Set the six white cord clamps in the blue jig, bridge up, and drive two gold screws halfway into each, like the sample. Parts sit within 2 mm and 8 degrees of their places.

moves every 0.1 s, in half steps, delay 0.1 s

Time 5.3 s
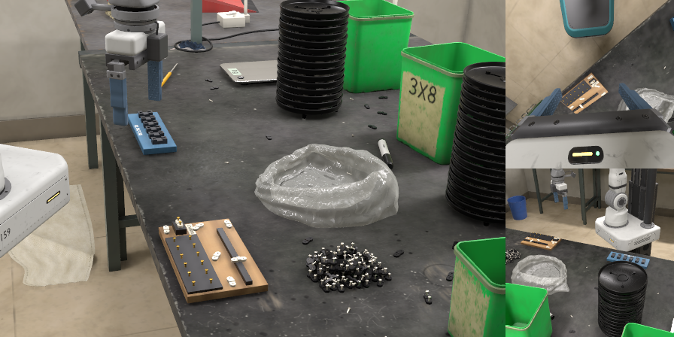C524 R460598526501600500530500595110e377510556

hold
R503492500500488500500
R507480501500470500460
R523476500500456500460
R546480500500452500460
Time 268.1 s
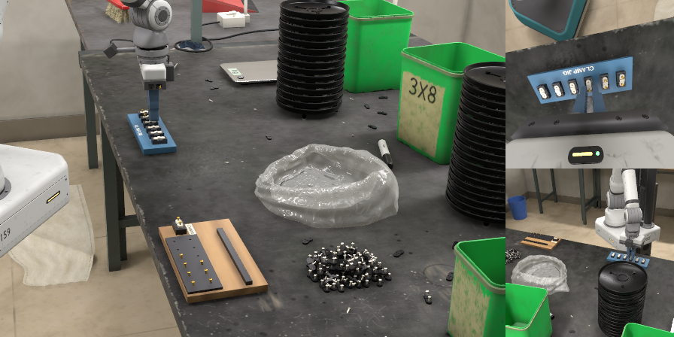C524 R451643638500600500457500590009e405521589

R500500500500378500500
R498500499502378501500
R500498500500380500500
R500500500500380500500
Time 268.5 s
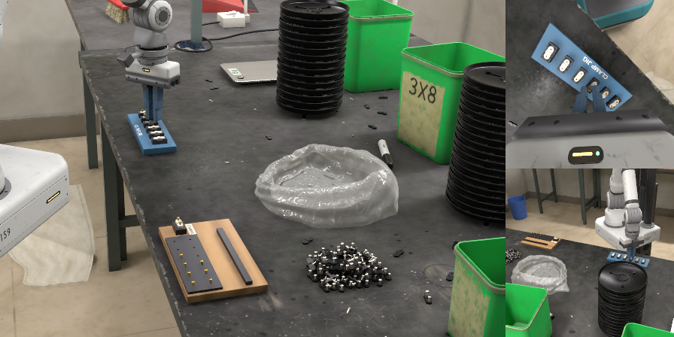C524 R451643638500600500403500524009e404521589

R500500500500380500500
R500500500500380500500
R500500500500378500500
R500500500500378500500
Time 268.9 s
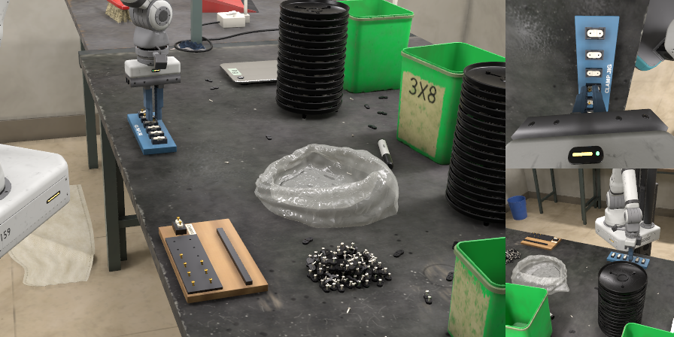C524 R451643638500600500420500441009e404521589

R500500500499380502500
R500500500500380500500
R500500500502380501500
R500500500502380501500
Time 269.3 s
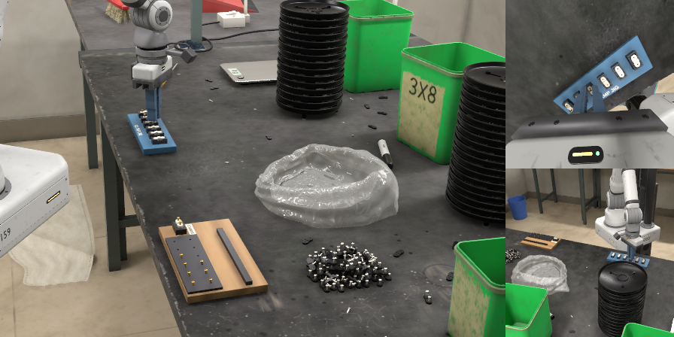C524 R451643638500600500495500400009e405521589

R500500500500386500500
R500500500500416500500
R500500500500452500491
R500500500500480500500
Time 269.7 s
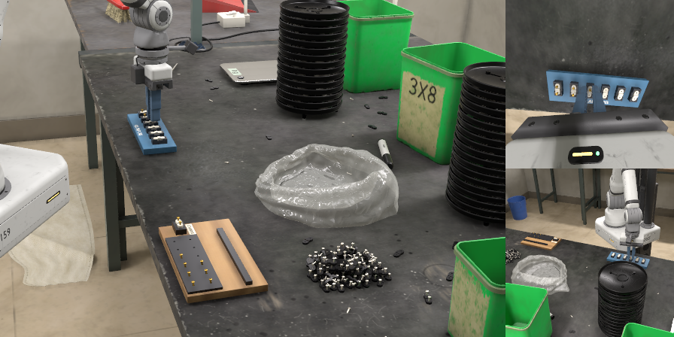C524 R451644638500600500554500416009e405521589

hold
hold
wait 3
R500502500
R500504500500508500500
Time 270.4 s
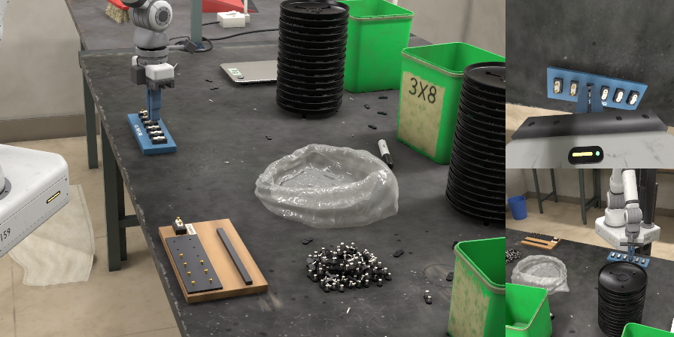C524 R451644638500600500556500417003e405521589

R500504500500546500500
R500504500500588500500
R500504500500610500500
R500504500500614500500
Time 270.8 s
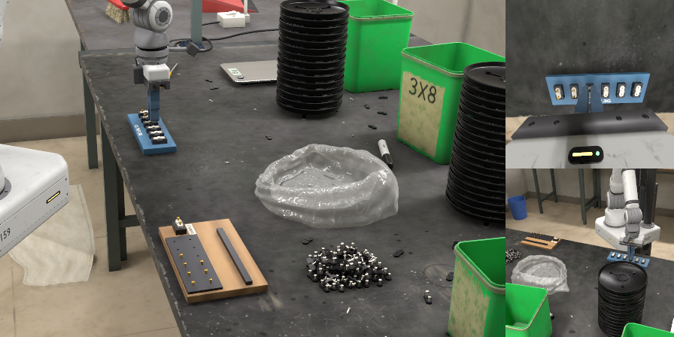C524 R451644638500600500517500401003e405521589

R500504500500616500500
R500504500500616500500
R500504500500616500500
R500504500498616499500
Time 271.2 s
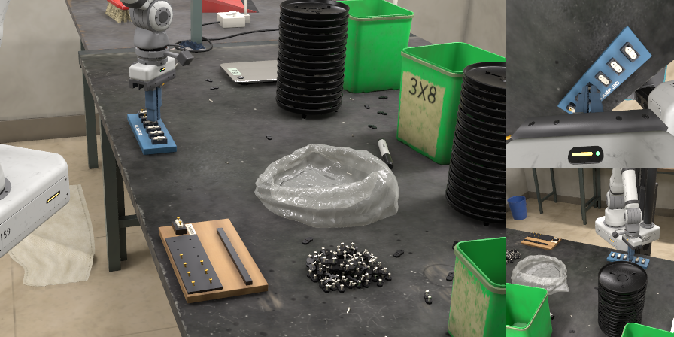C524 R451644638500600500439500421003e405521589

R500504500498616499500
R500504500500616500500
R500504500500616500500
R500504500500616500500
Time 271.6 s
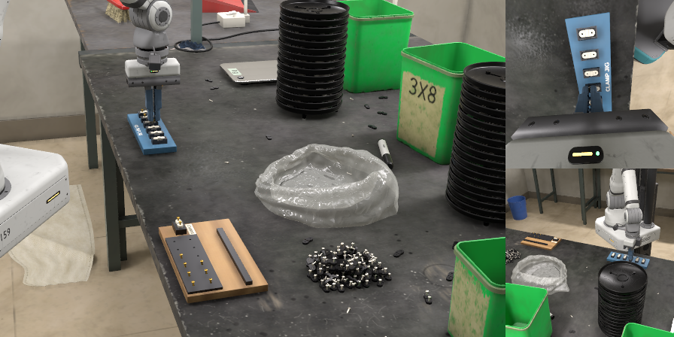C524 R451644638500600500400500493003e405521589

R500504500500616500500
R500504500500616500500
R500504500500614500500
R500504500500614500500
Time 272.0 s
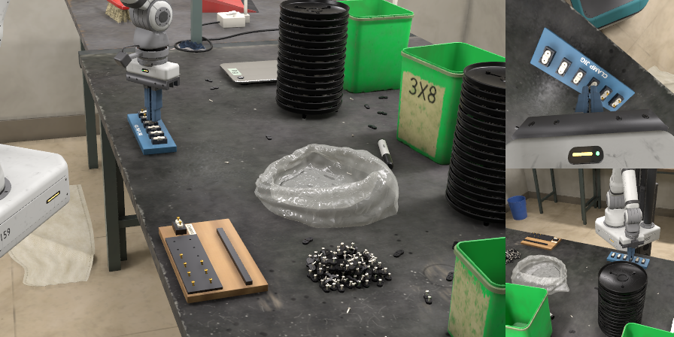C524 R451644638500600500428500569003e405521589

R500504500500616500500
R500504500500616500500
R500504500500616500500
R500504500500616500500
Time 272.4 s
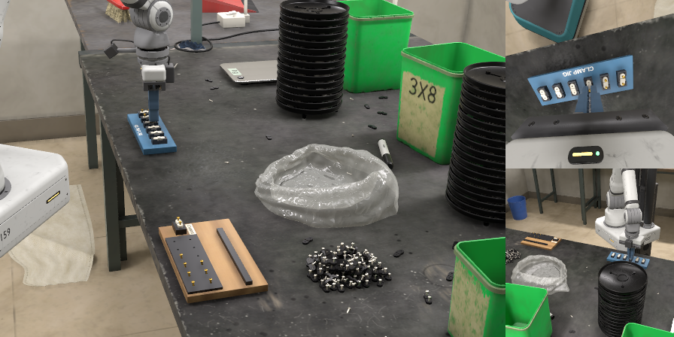C524 R451644638500600500502500600003e405521589

R500504500498616499500
R500504500498616499500
R500504500501616498500
R500504500501616498500
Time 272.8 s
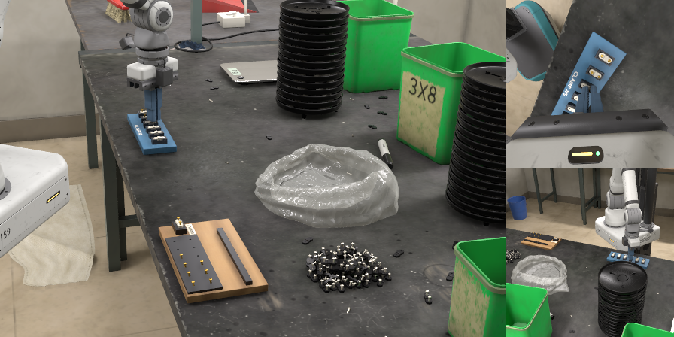C524 R451644638500600500576500565004e405521589

R500504500500616500500
R500504500500616500500
R500504500498616499500
R500504500498608499500
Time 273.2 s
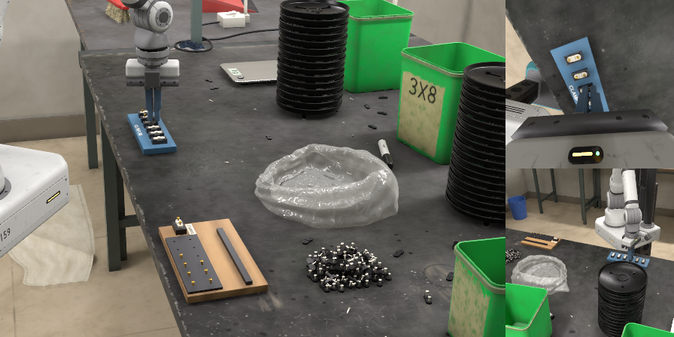C524 R451644638500600500599500488004e405521589

R500504500500570500500
hold
hold
hold
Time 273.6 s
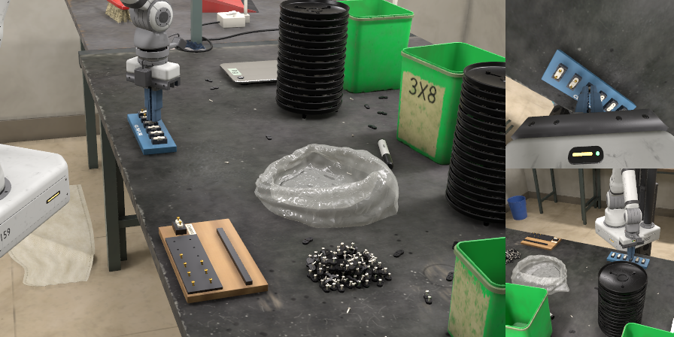C524 R451644638500600500586500449004e405521589

R500502500
R500500500500502500510
R500500500500502500506
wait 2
R500500500500492500500
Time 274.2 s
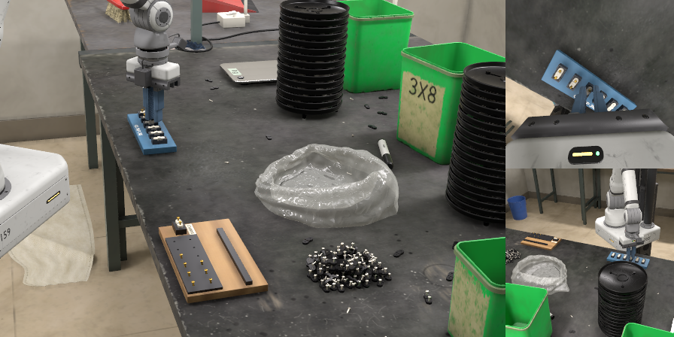C524 R451644638500600500586500449014e405521589

R500498500500450500500
R500496500500406500500
R500496500500384500500
R500498500500380500500
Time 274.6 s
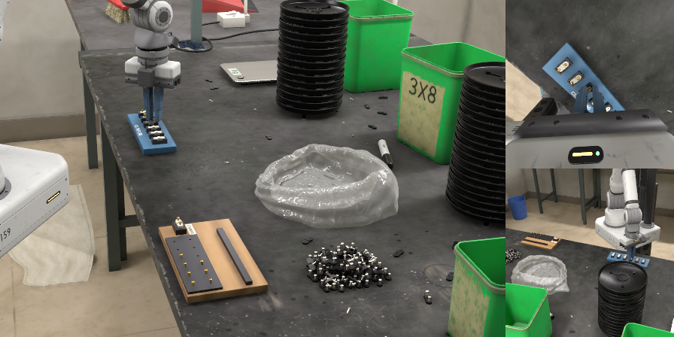C524 R451644638500600500600500492009e405521589

R500500500502380501500
R500500500502380501500
R500500500500380500500
R500500500500378500500
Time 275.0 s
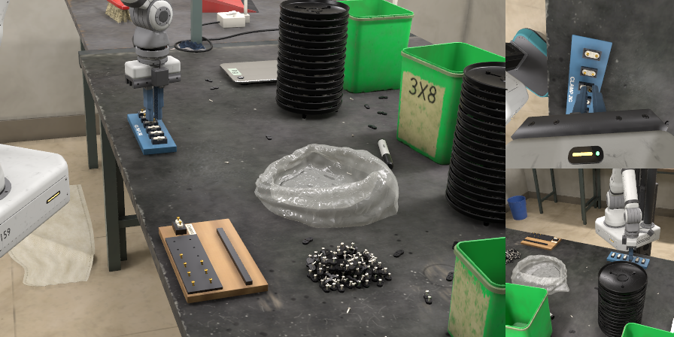C524 R451643638500600501570499572009e405521589

R500500500499378502500
R500500500499380502500
R500500500500380500500
R498500499500380500500
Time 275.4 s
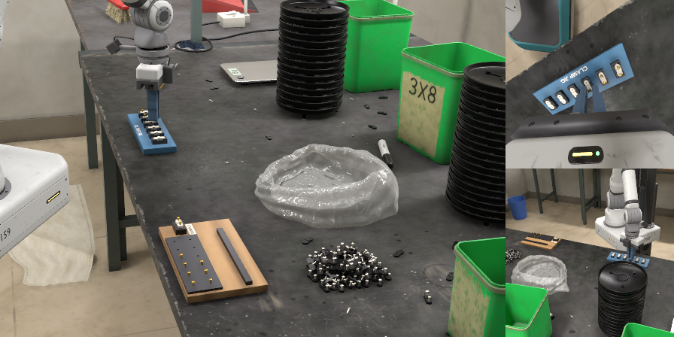C524 R451644638500600500489500599009e405521589

R500500500500380500500
R500500500502378501500
R500500500502378501500
R500500500500380500500
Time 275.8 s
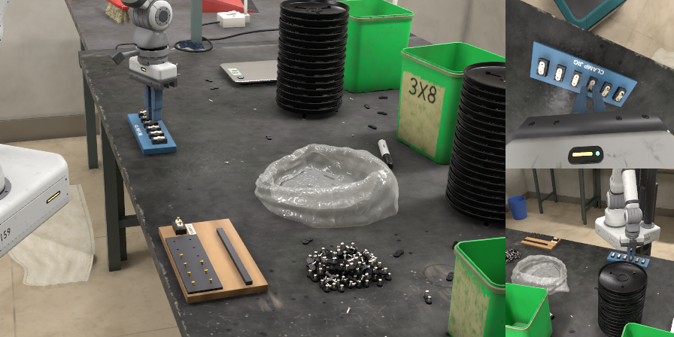C524 R451644638500600500416500554009e405521589

R500500500500380500500
R500500500500378500500
R500500500500378500500
R500500500500380500500
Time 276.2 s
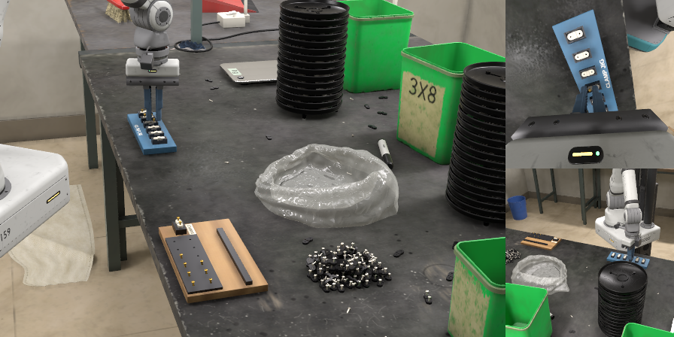C524 R451644638500600500405500469009e405521589

R500498500500380500500
R500498500500380500500
R500500500500380500500
R500502500500378500500
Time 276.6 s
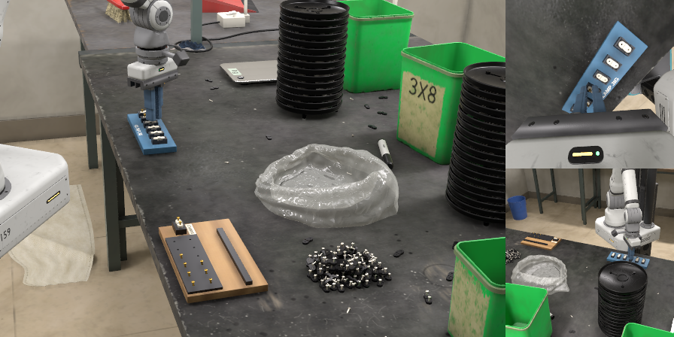C524 R451643638500600500463500407009e405521589

R500502500500378500500
R500500500502386501500
R500500500502418501500
R500500500500454500491
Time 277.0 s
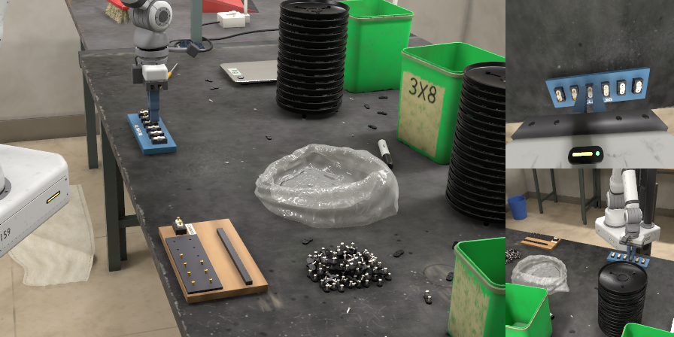C524 R451644638500600500544500410009e405521589

R498500499500480500500
hold
hold
hold
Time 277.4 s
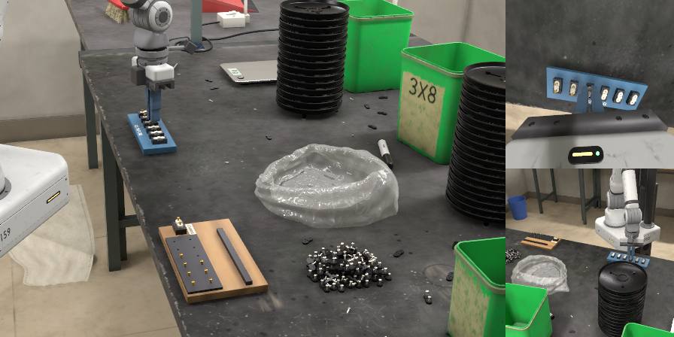C524 R451644638500600500556500417004e405521589

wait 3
R500502500
R500504500500506500500
R500504500498546499500
R500504500498588499500
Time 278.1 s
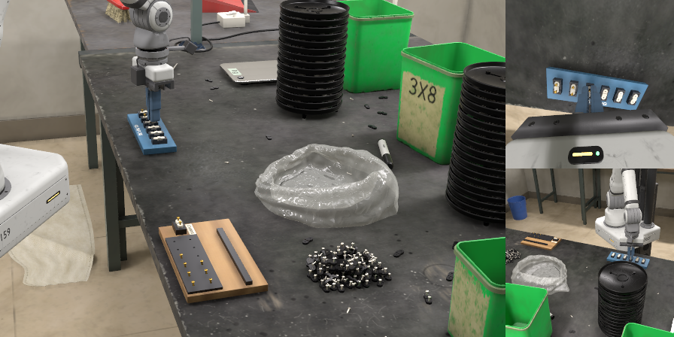C524 R451644638500600500545500410004e405521589

R500504500500610500500
R500504500500614500500
R500504500500616500500
R500504500500616500500
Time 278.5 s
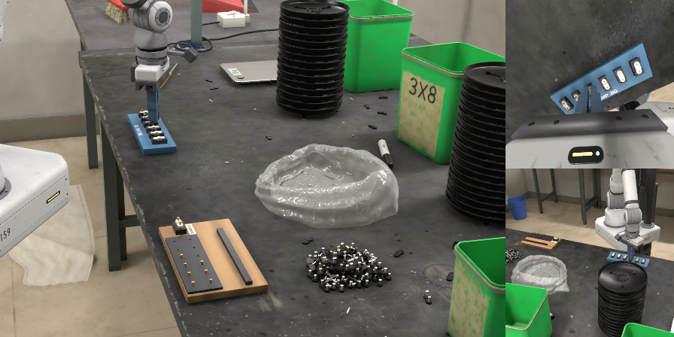C524 R451644638500600500466500406004e405521589

R500504500500616500500
R500504500500616500500
R500504500500616500500
R500504500500616500500
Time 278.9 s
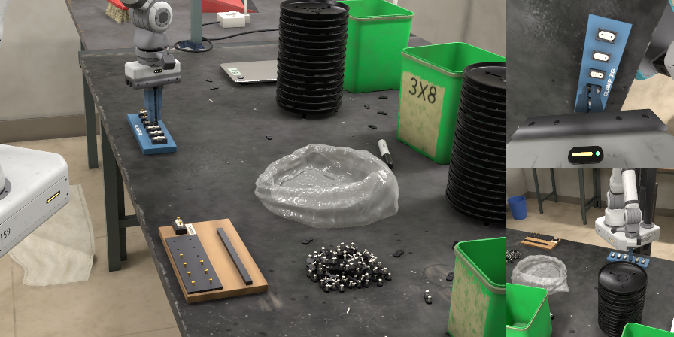C524 R451644638500600501407501462004e405521589

R500504500500616500500
R500504500499616502500
R500504500499614502500
R500504500498614499500
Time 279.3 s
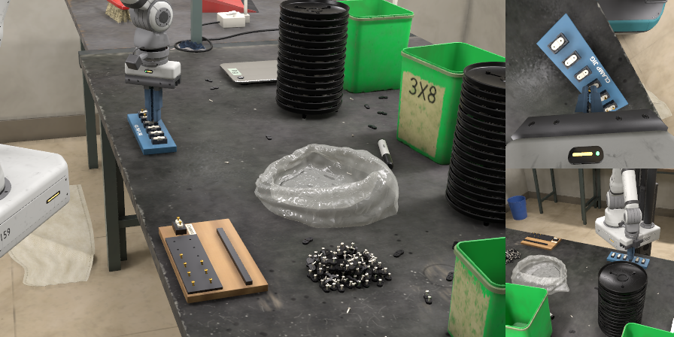C524 R451644638500600500410500543004e405521590

R498504499498616499500
R497504500500616500500
R498504499500616500500
R499504502500616500500
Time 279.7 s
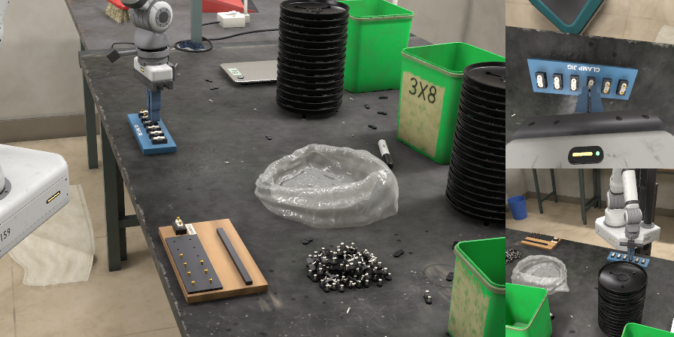C524 R451644638500600500471500596004e405521590

R499504502500616500500
R499504502500616500500
R499504502500616500500
R499504502501614498500
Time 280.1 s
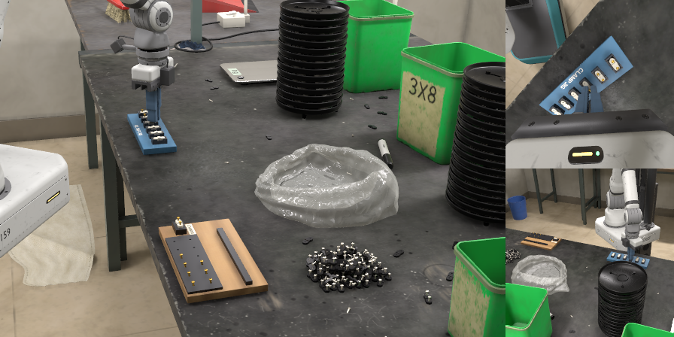C524 R451644638500600500552500585004e405521590

R499504502501614498500
R499504502500616500500
R499504502500616500500
R499504502500616500500
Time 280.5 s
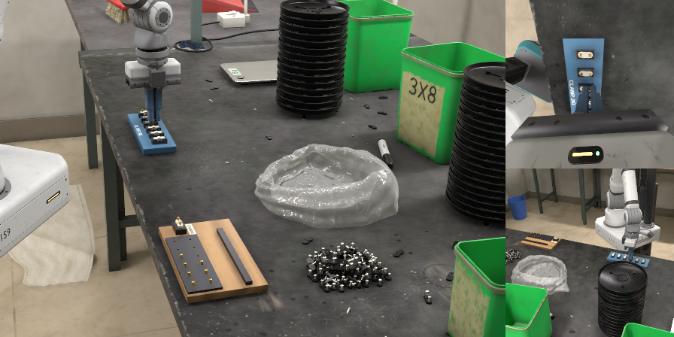C524 R451644638500600499598500519004e405521590

R500504500501616498500
R500504500501608498500
R500504500500570500500
hold
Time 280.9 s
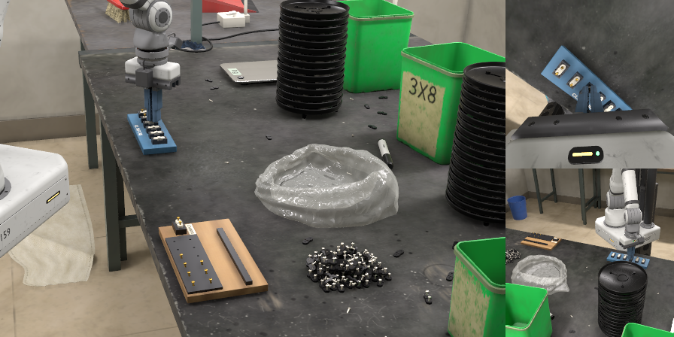C524 R451644638500600500587500451004e405521590

hold
hold
R499502502500500500510
R499500502500500500508
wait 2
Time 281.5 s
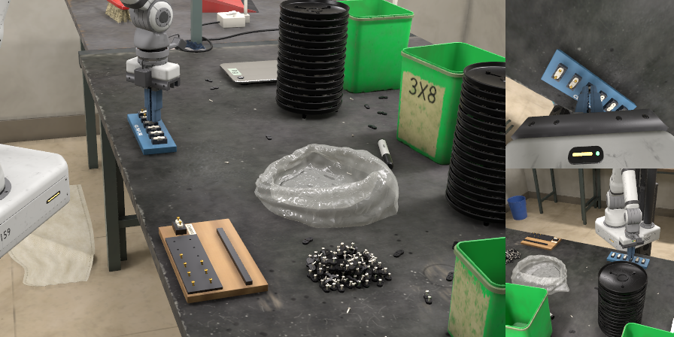C524 R451644638500600500586500450010e405521590

hold
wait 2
R501486498500488500500
R502472491500474500500
R506464469500468500500
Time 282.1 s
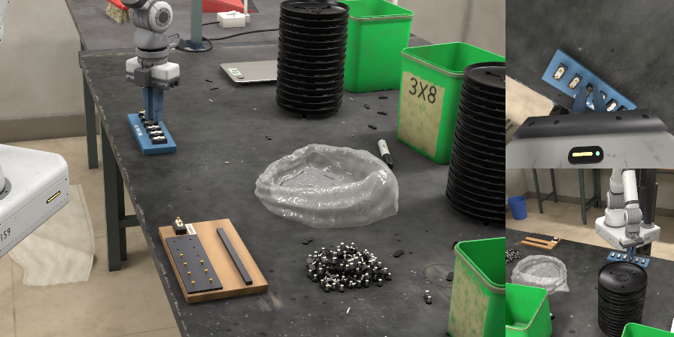C524 R451642638500600500589500455012e404520588

R512464446500468500500
R518466418500468500500
R521470398500468500500
R524478382499468502500
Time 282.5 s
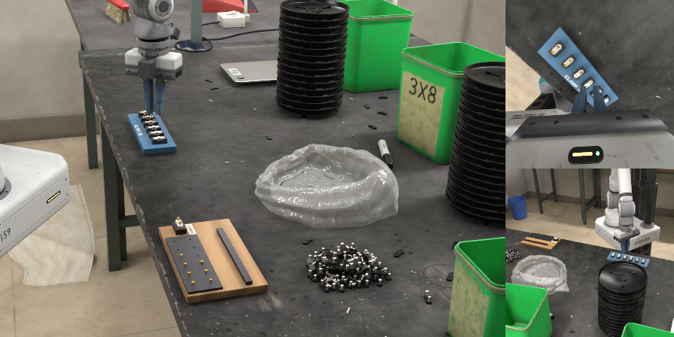C524 R454635624500600500597500477012e399516577

R525482373499468502500
R526486368498468499500
R526488368498468499500
R526492368498466499500
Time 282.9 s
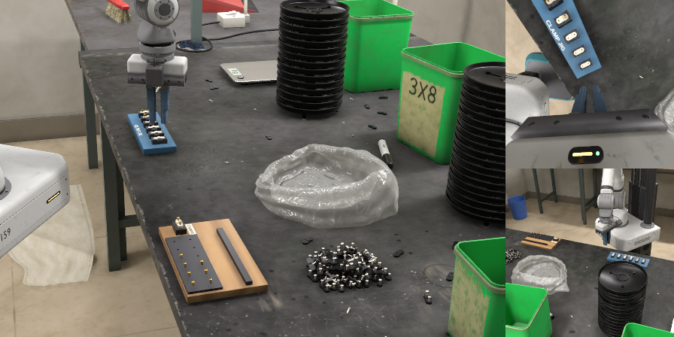C524 R459631597500600500600500501012e394513566

R529496368497466500500
R527498367497468500500
R527500367497468500500
R527502367498468499500
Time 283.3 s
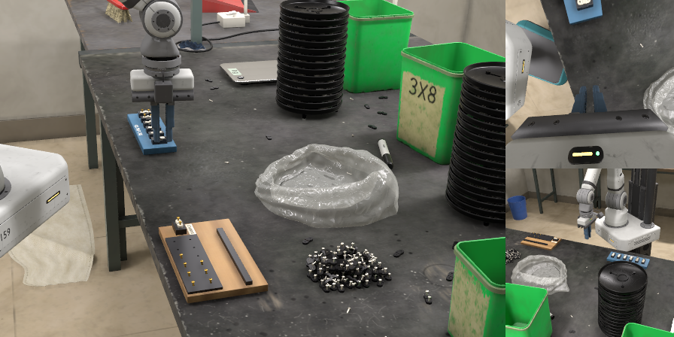C524 R464630570500600500597500525012e394512559

R530504366498468499500
R530506366497468500500
R529508368497468500500
R528510370498468499500
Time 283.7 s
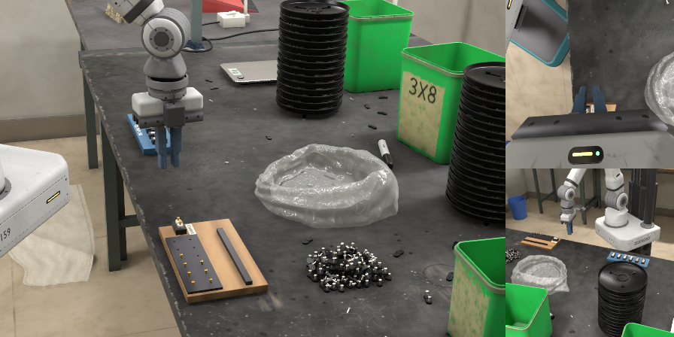C524 R470631542501600499588500547012e400514552

R527514374498468499500
R524516384498468499500
R521518398497468500500
R520520412497466500500
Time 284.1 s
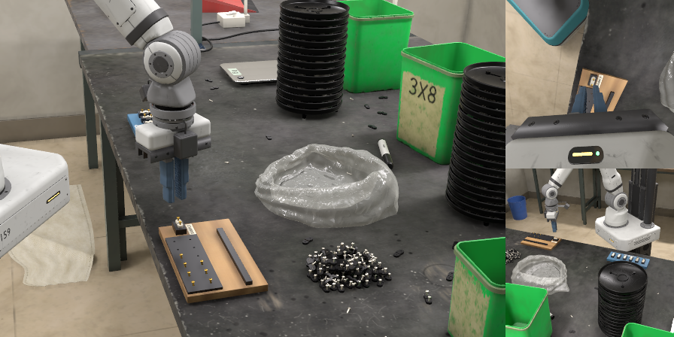C524 R475634516501600500575499566012e408518542

R518522425498466499500
R511524443498468499500
R509524459498470499500
R507522475500476500500
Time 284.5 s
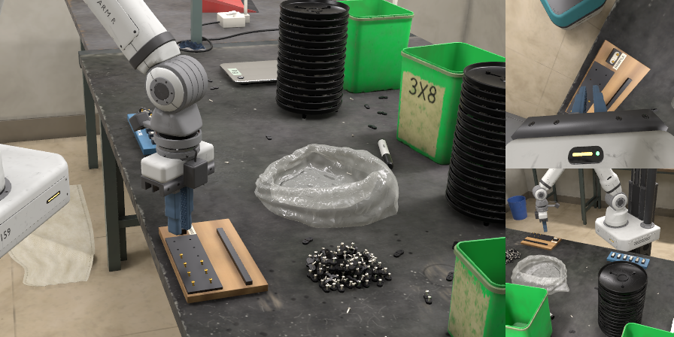C524 R478639502502600499557500582012e414521535

R503516487500484500500
R500510497
hold
hold
